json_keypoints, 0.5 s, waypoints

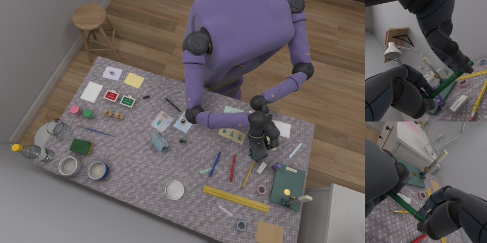R 653 -219 118, 0 -16 -99, 100 0 0, 6, tips 17 29 106, 26 51 107, 7 51 107. L 650 -131 101, 60 -14 -79, -80 -10 -59, 5, tips 17 -29 105, 26 -50 107, 7 -50 107. Camera 672 -563 1008, -31 13 -94, 42 91 -1
{"right": {"points": [653.5, -200.0, 236.9, 640.0, -218.8, 118.5, 666.2, -218.9, 118.4], "thumb": [16.7, 29.0, 105.6], "index": [26.3, 50.8, 106.6], "middle": [7.2, 50.8, 106.6]}, "left": {"points": [578.0, -114.5, 196.3, 639.4, -132.1, 94.0, 659.7, -129.5, 108.8], "thumb": [16.9, -29.1, 105.4], "index": [26.3, -50.0, 106.5], "middle": [7.2, -50.0, 106.5]}}

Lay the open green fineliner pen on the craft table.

{"right": {"points": [653.9, -212.6, 238.5, 643.5, -231.4, 120.0, 663.5, -231.5, 120.0], "thumb": [19.7, 49.9, 97.6], "index": [26.3, 35.8, 99.6], "middle": [7.2, 41.8, 102.6]}, "left": {"points": [577.9, -114.6, 196.3, 641.4, -131.9, 95.5, 657.5, -129.9, 107.3], "thumb": [18.9, -49.2, 97.4], "index": [26.3, -36.0, 99.5], "middle": [7.2, -42.1, 103.6]}}
